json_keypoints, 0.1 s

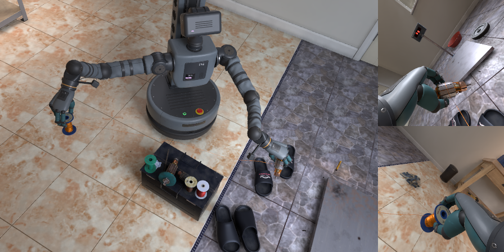R 341 -637 523, 11 -11 -99, 80 -57 15, 27, tips 16 24 123, 24 70 125, 7 63 125, -10 43 55, -22 42 50. L 643 277 349, 3 44 -90, -71 -62 -33, 34, tips 14 -20 125, 24 -70 126, 7 -68 126, -10 -43 56, -22 -42 51. Camera 1254 -508 1595, -57 26 -78, 29 95 11
{"right": {"points": [327.8, -623.9, 641.4, 321.5, -623.7, 519.3, 359.5, -650.7, 526.4], "thumb": [15.5, 24.4, 122.9], "index": [24.2, 69.7, 124.7], "middle": [6.6, 63.4, 124.7], "ring": [-9.9, 42.7, 55.5], "little": [-21.9, 42.0, 50.4]}, "left": {"points": [638.6, 224.7, 456.6, 623.4, 260.3, 339.8, 662.1, 293.9, 357.6], "thumb": [14.2, -20.0, 124.9], "index": [24.1, -70.3, 125.8], "middle": [6.5, -68.3, 125.8], "ring": [-10.3, -43.3, 55.6], "little": [-22.0, -41.9, 51.0]}}

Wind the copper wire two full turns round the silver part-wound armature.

{"right": {"points": [329.8, -626.8, 642.2, 330.9, -632.2, 521.3, 356.7, -650.9, 526.7], "thumb": [16.1, 49.4, 116.0], "index": [22.1, 55.0, 120.9], "middle": [6.0, 51.8, 119.8], "ring": [-10.1, 43.0, 55.2], "little": [-21.6, 42.0, 50.4]}, "left": {"points": [638.3, 211.8, 453.4, 624.2, 262.6, 343.8, 655.5, 282.7, 356.1], "thumb": [17.9, -57.3, 112.5], "index": [21.5, -51.2, 120.3], "middle": [5.7, -50.9, 118.6], "ring": [-10.6, -42.6, 56.0], "little": [-21.3, -40.9, 51.9]}}
